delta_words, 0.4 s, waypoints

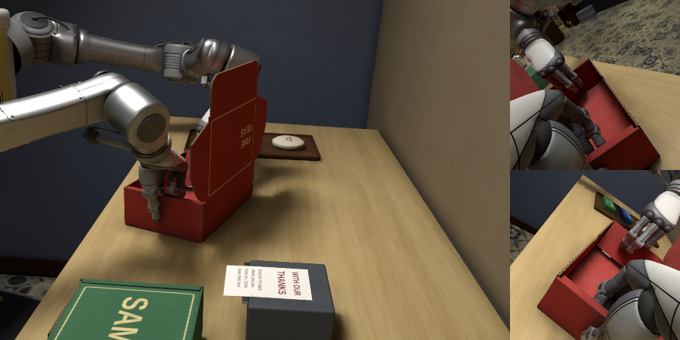R -148 432 917, 0 100 -2, 29 2 96, 3, tips 17 40 134, 27 60 134, 8 59 132, -11 47 60. L -73 414 1135, -1 100 -5, 35 5 94, 23, tips 15 -31 133, 25 -70 134, 7 -71 133, -11 -44 67. Base. Camera 473, 2 35 94, 100 -6 0

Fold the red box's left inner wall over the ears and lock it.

R left 1 down 2 tipaway 0 close 3t505540479i495484492m497484491r500500500 L right 1 down 10 away 1 tipnear 1 tipleft 1 close 20t499488498i499505500m500504500r500500498 B500500500
